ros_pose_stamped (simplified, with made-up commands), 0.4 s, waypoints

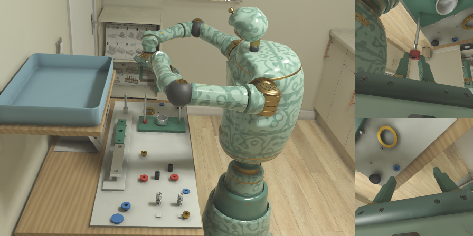R 480 -346 143, -1 -1 -100, 86 -51 0, 84. L 347 -91 212, -44 -43 -79, 70 -71 0, 22. Base. Camera 474 1469 964, -7 -86 -50, -100 5 7
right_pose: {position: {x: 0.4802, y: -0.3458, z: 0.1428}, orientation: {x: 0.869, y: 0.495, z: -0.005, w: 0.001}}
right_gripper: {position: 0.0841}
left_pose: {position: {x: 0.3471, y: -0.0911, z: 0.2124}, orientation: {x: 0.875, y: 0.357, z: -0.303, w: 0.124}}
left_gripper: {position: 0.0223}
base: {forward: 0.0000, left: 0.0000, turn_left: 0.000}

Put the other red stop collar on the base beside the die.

right_pose: {position: {x: 0.4799, y: -0.3452, z: 0.1421}, orientation: {x: 0.869, y: 0.495, z: -0.005, w: 0.001}}
left_pose: {position: {x: 0.3308, y: -0.1096, z: 0.1965}, orientation: {x: 0.875, y: 0.357, z: -0.303, w: 0.123}}
left_gripper: {position: 0.0137}
base: {forward: 0.0003, left: -0.0002, turn_left: 0.000}
